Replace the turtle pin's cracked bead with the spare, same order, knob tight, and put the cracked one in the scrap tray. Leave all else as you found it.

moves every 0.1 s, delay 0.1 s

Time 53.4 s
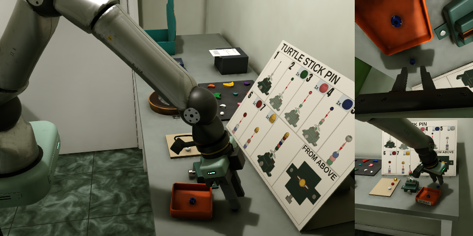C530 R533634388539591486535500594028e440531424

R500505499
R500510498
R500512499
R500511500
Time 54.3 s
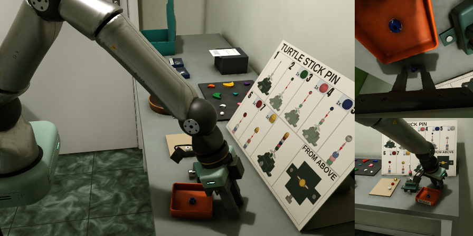C530 R533639388539591485535500594028e442533423

hold
hold
hold
R500497500
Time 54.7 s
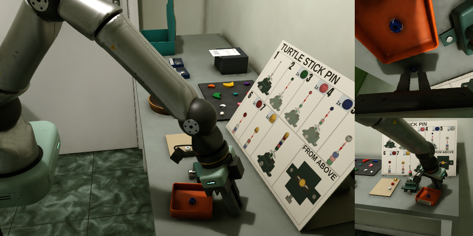C530 R533639388539591486534500594015e442533422

R500492500500500500497
R500486500
R500482500
R499476501
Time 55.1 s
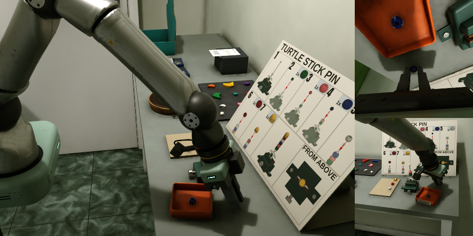C530 R533635388539591486534500594015e440531423

R499469502500499500500
R498462505500497500500
R497456509500496500500
R494455516500496500500
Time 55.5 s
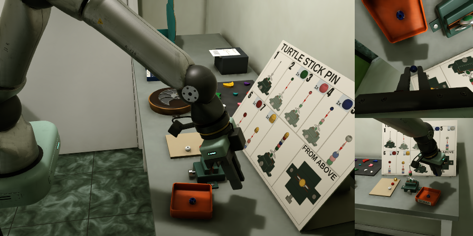C530 R533620390540591487532500595015e434527425

R491458523500495500500
R488465530500495500500
R486471536500495500500
R485481539500495501500
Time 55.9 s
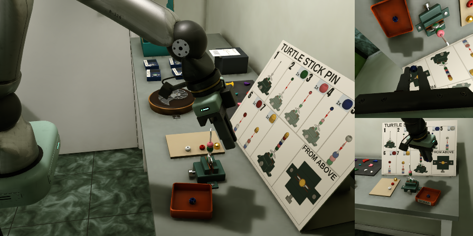C530 R529604399541591489526500597015e423520431

R485493537500496501500
R488504531500497500500
R492512521500498500500
R496513511
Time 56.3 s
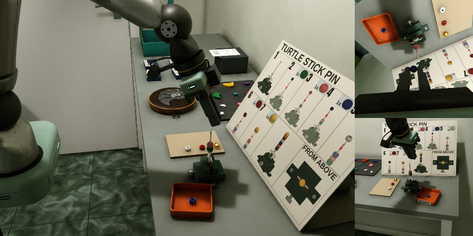C530 R522600416541591492519500598015e415516437

R499508504501499500500
R499503502
hold
hold
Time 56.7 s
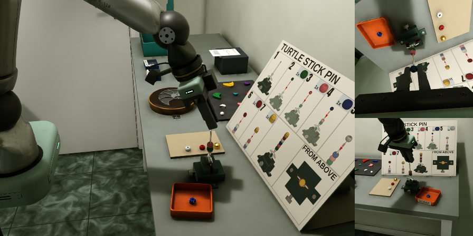C530 R521603418541591493518500598015e415516437

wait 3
R500502499
R500503499
R500504500
R500504500
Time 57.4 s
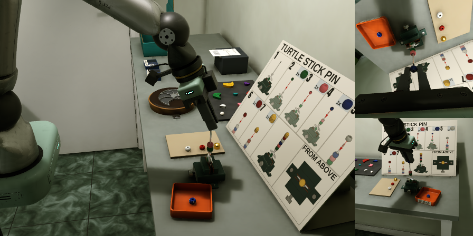C530 R521604418541591493518499598015e415516437

R500505500
R500505500
R500504500
R500502500
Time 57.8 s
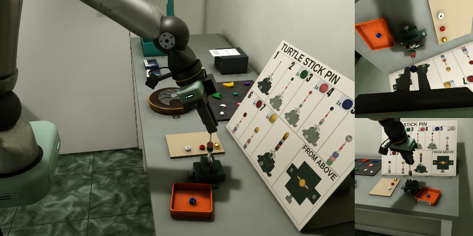C530 R521606418541591493518499598015e416516437

R500501500
hold
hold
R500506500
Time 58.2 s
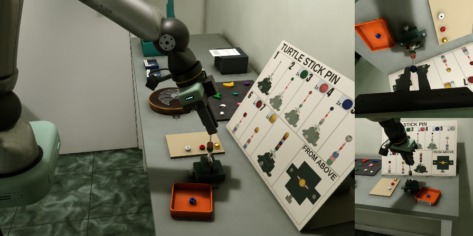C530 R521607418541591493518499598015e416516437

R500513500
R500516500
R500515500
R500511500
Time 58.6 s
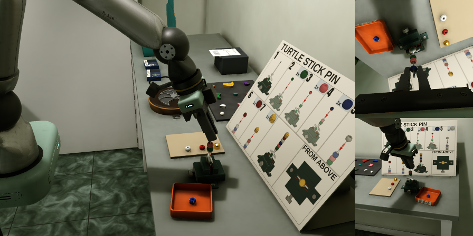C530 R521612418541591493518499598015e418517436

R500507500
hold
hold
hold
R500500500499500500513
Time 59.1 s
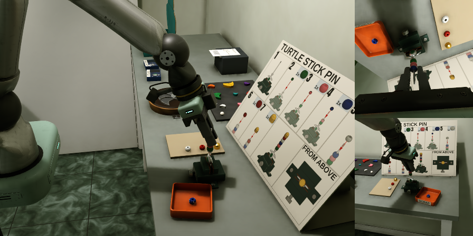C530 R521615418541591493518499598015e419517436

hold
R500500500500500500500
hold
R500497500
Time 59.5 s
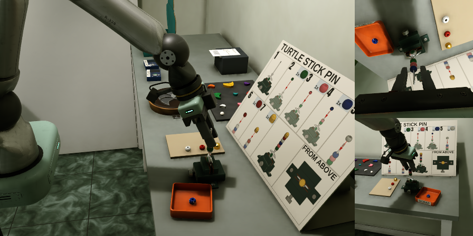C530 R521615418541591492518500598028e419517436

R500491500
R500485500
R500481500
R500479500
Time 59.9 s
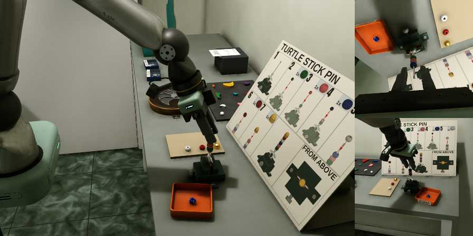C530 R521611418541591492518500598028e417517437

R500478500
R496482507
R490486519500498500500
R485498530500496501500
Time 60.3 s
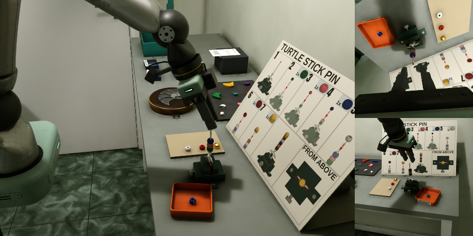C530 R521602419541591492518500598028e413515438

R482515536500495502500
R482530536500494502500
R484539531500494501500
R488543523501494501500
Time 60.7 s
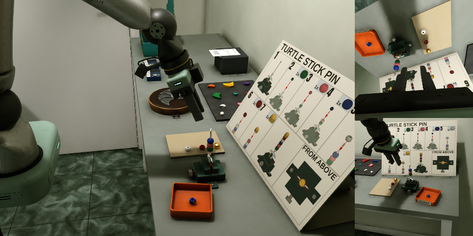C530 R513607434540592495510501599028e409514441

R492544516501495501500
R495539509500496501500
R497530504500497501500
R499520501
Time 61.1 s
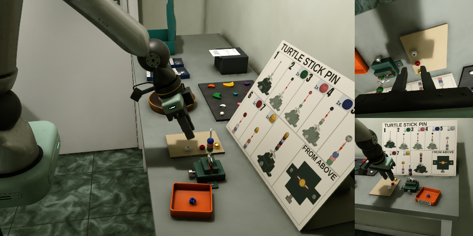C530 R509626442539592499503500600028e415516442

R500510500
hold
hold
R500500500
